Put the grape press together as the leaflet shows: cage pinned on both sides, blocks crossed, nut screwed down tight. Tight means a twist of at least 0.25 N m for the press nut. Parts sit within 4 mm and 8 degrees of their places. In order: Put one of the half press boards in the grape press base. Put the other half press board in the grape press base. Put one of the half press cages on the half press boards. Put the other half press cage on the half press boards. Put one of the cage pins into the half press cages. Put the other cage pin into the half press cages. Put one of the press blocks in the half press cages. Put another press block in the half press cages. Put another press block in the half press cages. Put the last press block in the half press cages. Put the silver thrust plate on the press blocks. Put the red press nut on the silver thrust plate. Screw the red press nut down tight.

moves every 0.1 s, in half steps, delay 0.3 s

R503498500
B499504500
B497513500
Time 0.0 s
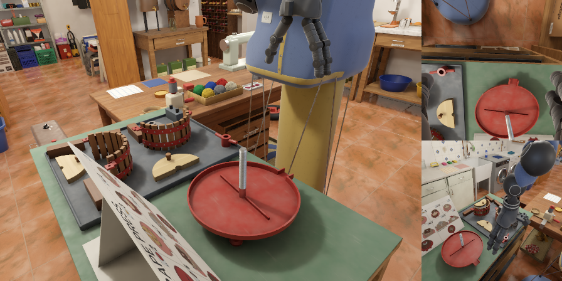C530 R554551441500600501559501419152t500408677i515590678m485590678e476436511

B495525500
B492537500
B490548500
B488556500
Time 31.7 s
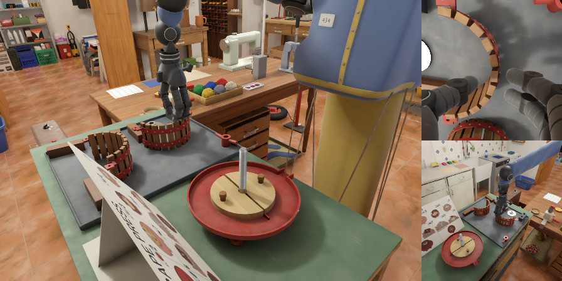C530 R465597468496600507563508423037t500470677i515529678m485529678e461465561

R504510499
R507522500
R507532500500502500500
R507534500e493522493
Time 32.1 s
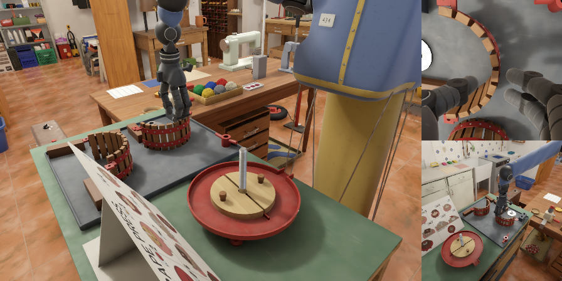C530 R465597469495600507563508423037t500470677i515529678m485529678e461465561

R506532501e494518492
R504522499
R504510499
hold
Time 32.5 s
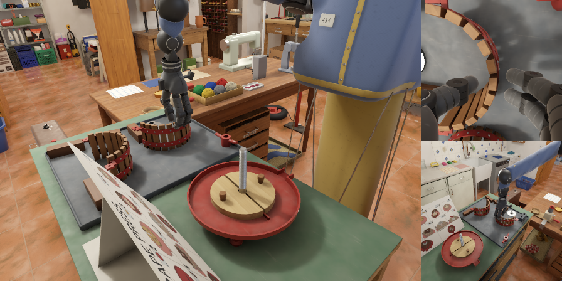C530 R465604469495600507562508422037t500470677i515529678m485529678e460469559

hold
R502496499
hold
hold
hold
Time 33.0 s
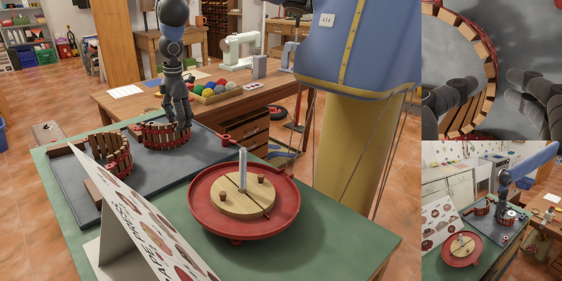C530 R466607469495600507562508422037t500470677i515529678m485529678e459470558

R503496500
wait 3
Rt500506500i500494500m500496501
hold
Rt500506499i500494499m500495500
Rt500506500i500494500m500494500
Rt500505500i500495500m500494500
Rt500505500i500495500m500494500
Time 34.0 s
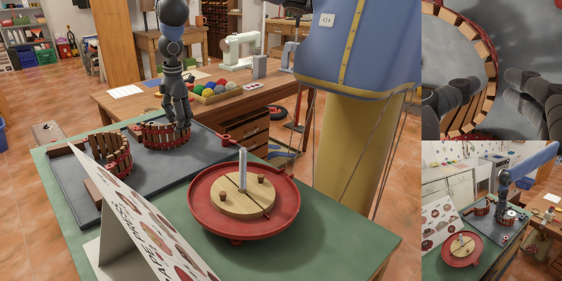C530 R466606469495600507562508422029t500474677i515525678m485527678e459470558

Rt500505500i500494500m500494500
Rt500505500i500495500m500494500
Rt500505500i500495500m500494500
Rt500501500i500494500m500494500
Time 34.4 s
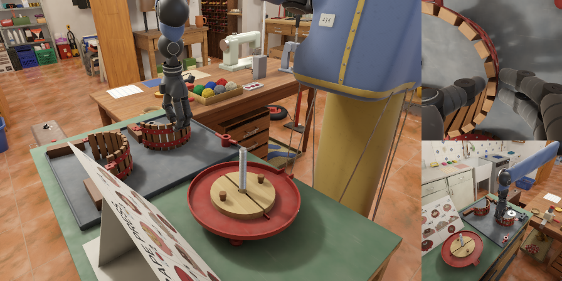C530 R466606469495600507562508422016t500481677i515519678m485520678e459470558

Rt500501499i500499499m500498499
Rt500510496i500493497m500493497
Rt500520491i500487494m500487494
Rt500525488i500482492m500482492
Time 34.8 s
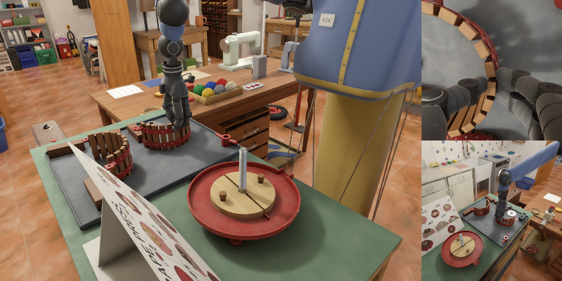C530 R466606469495600507562508422008t500484677i515514679m485514679e459470558

R504484499
R504462499i500481491m500481491
R515434497
R531412493i500482492e516454508
R563412485e519450492
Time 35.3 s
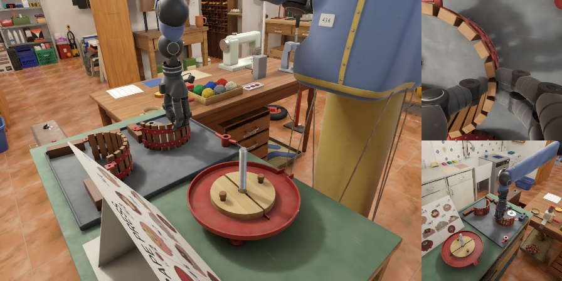C530 R466606469496600507562508422004t500487676i515513678m485513678e459470558

R597432478501498502500e518458470
R623456470501486502500e518466448
R632470465502466499500e520470435
R629474458502450499500e523470425
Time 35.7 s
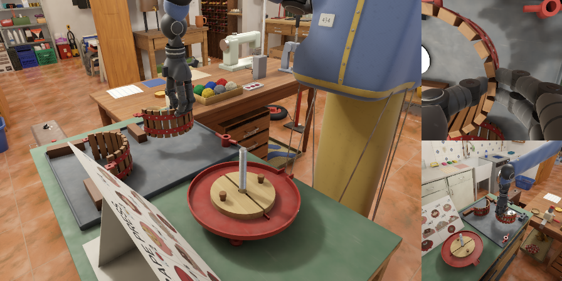C530 R471591467495600506562508422004t500487676i515513678m485513678e462461560

R628474449502438499500e528468414
R622474441502430499500e534468405
R616472428502424499500e538470402
R605472413500422500500e543474398
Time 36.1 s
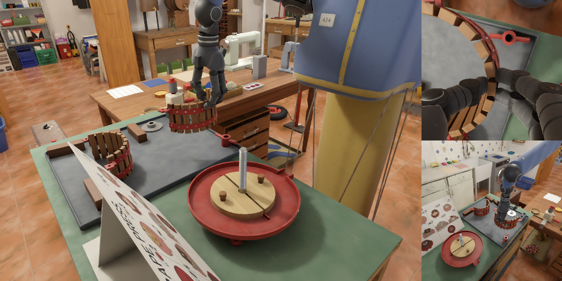C530 R497584460493600505577508437004t500487676i515513678m485513678e467453547

R590472402500424500500e547478401
R574472389500424500500e550480404
R557474379499428498500e550486411
R548478373499434498500e551492413
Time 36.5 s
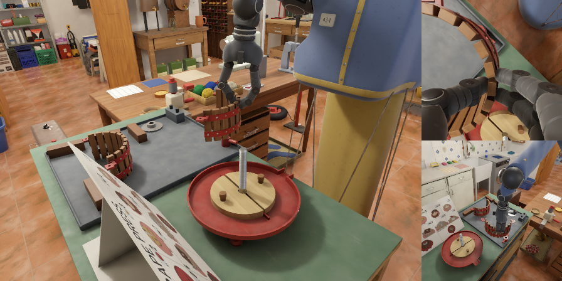C530 R520579445491600502598509484004t500487676i515513678m485513678e475446526

R542486372500442500500e553496411
R536510384498458501500e545514412
R527546410e527540420
R516568442496496501500e509554437
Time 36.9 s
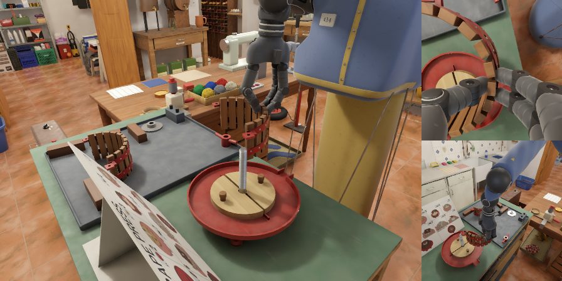C530 R532575421492600499593508535004t500487676i515513678m485513678e486442505

R508568473e496554459
R503546493e492536481
R502522503498500501500
hold
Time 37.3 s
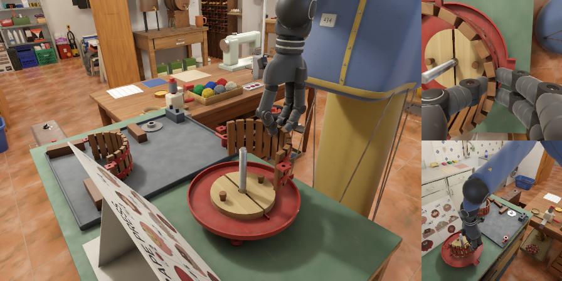C530 R537583401493600498585507552004t500487676i515513678m485513678e494448488

R503496500
hold
R498502497497502502500
R492512496495502503500
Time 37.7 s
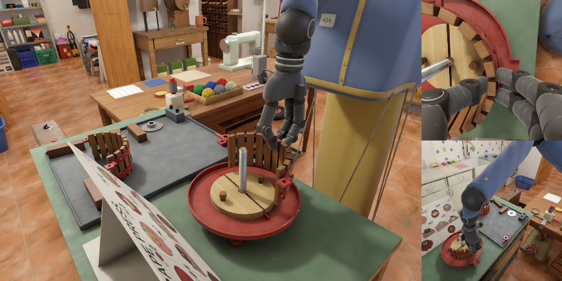C530 R537589400493600497585508552004t500487676i515513678m485513678e493452485

R489520495496502505500
R494526495
R498522494
R498516497
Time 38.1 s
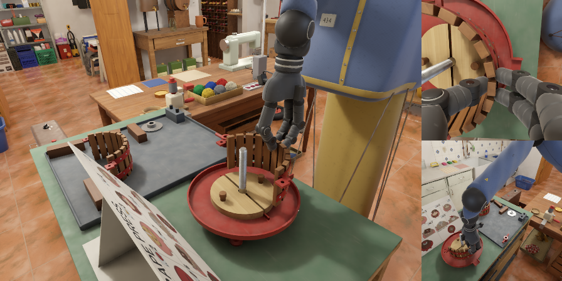C530 R536590400492600495585509552004t500487676i515513678m485513678e492453485

R496510498
R499506498
R500502497
R502498499
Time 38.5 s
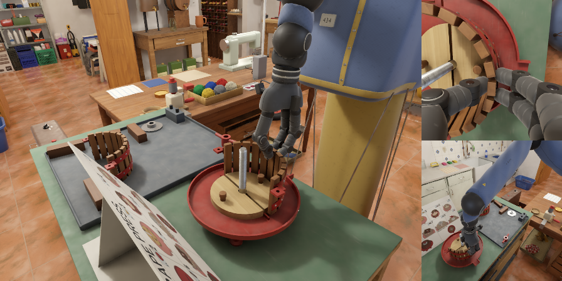C530 R535596399491599495585511551004t500487676i515513678m485513678e492456483

hold
hold
hold
hold
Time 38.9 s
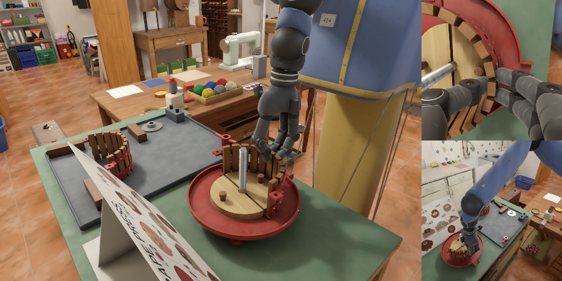C530 R534597399491599495585511551004t500487676i515513678m485513678e492457483

R503498500
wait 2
R503500500t500512495i500491497m500490497
Rt500499500i500499500m500499500
Rt500499500i500501500m500501500
Rt500498500i500503500m500503500
Rt500498500i500504500m500504500
Rt500493500i500508500m500508500
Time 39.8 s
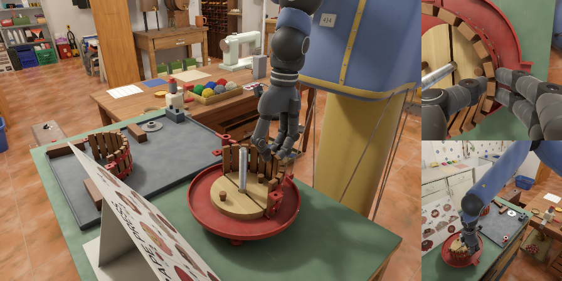C530 R534597399490599494585511551007t500484677i515513678m485514678e491457483

Rt500486499i500513500m500513500
Rt500489500
hold
Rm500502500
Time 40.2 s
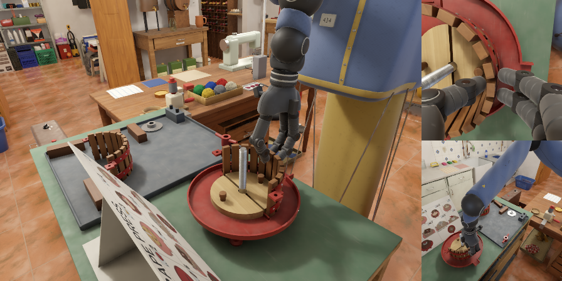C530 R534597399490599494585511551018t500479677i515519678m485520678e491457483

R503484500
R503458500500502500500e504476512
R484442509502514499500e495470528
R449444521500536497500e477478548
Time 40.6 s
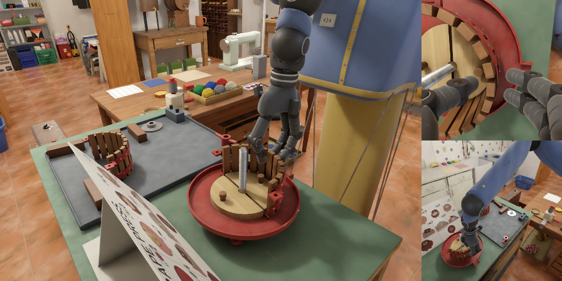C530 R534597399490599494585511551036t500470677i515528678m485528678e491457483

R415462536501558494500e456498563
R395482542503570493500
R391496543503574493500
R395500542503576493500
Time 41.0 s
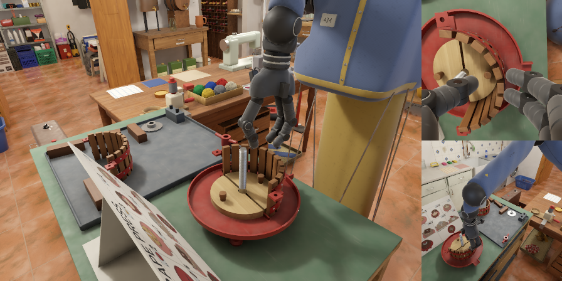C530 R527587402491599496593510536036t500470677i515528678m485528678e490452489

R404498541501576494500e451528566
R409496537499578496500e456528566
R413496537499578496500e457532564
R412498538497578495500e457536567
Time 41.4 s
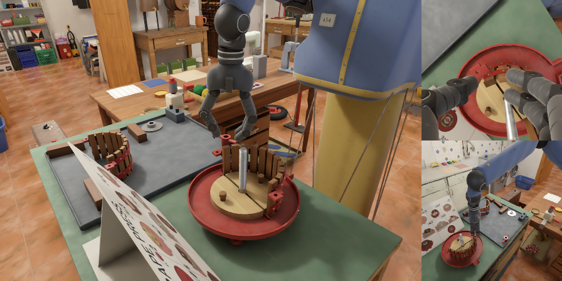C530 R505586411496600501598504483036t500470677i515528678m485528678e478457504

R413498537497576495500e461534569
R416498537495576496500e464534567
R418496536495576496500e467536567
R415494536494576499500e470534568
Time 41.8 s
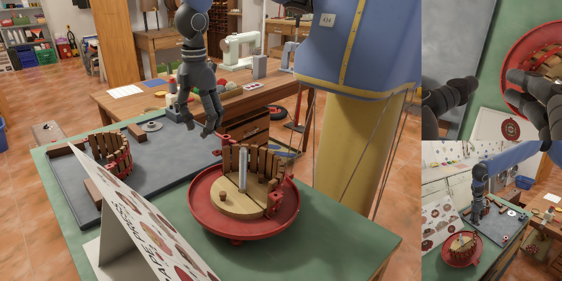C530 R486586420500600500574500433036t500470677i515528678m485528678e469462519

R415498536494576499500e475532564
R414498538493578500500e477530565
R414498538493576500500e479532564
R410496539494576502500e482532557
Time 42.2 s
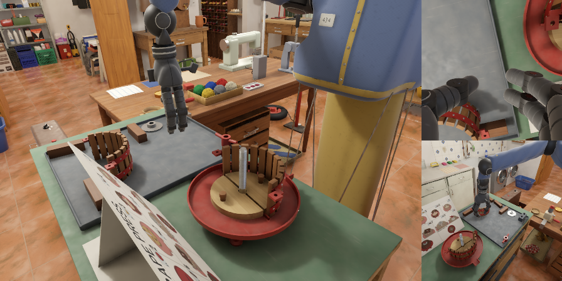C530 R468586427501600496527496404036t500470677i515528678m485528678e463469534

R407496541494576502500e485526552
R399498544493578505500e489522550
R401506543493574505500
R404522541495568506500
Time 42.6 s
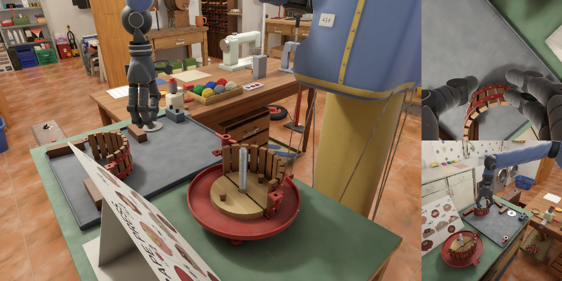C530 R449586436498600491473491404036t500470677i515528678m485528678e459474547

R427538532496554505500
R460552516498536504500
R490546502500518503500e494528492
R502524499
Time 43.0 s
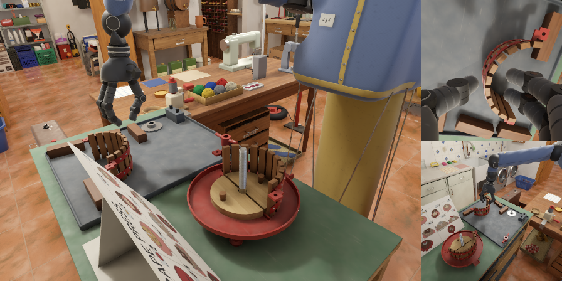C530 R428589445490599490429486431036t500470677i515528678m485528678e456480556

R504502499500500503500
R506494501
hold
R504502499
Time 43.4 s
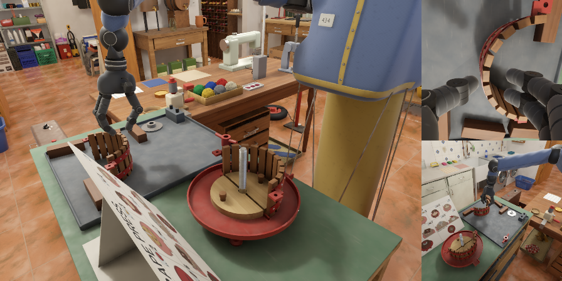C530 R424597446488599491421485440036t500470677i515528678m485528678e455485557

R507514500
R509526499
R507534500500498503500
R506534501
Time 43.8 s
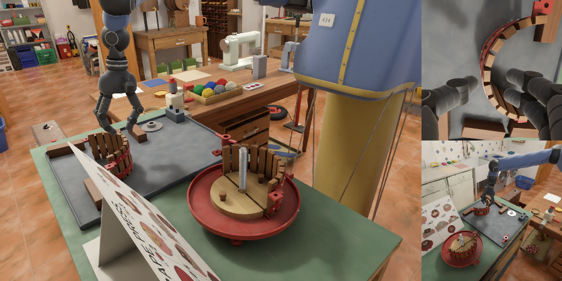C530 R425597446488599491422485440036t500470677i515528678m485528678e455485557

R506528501
R504514499
hold
R503498500
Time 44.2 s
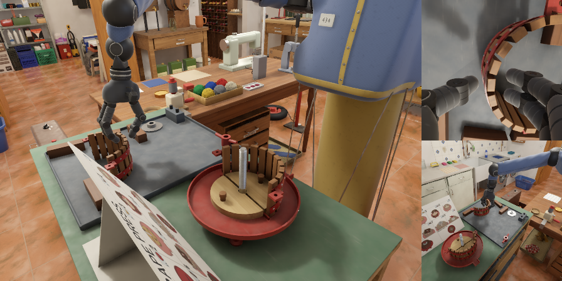C530 R426605446487599491422484439036t500470677i515528678m485528678e454489557

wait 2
Rt500506500i500495500m500494500
hold
Rt500506500i500495500m500494500
Rt500506500i500495500m500494500
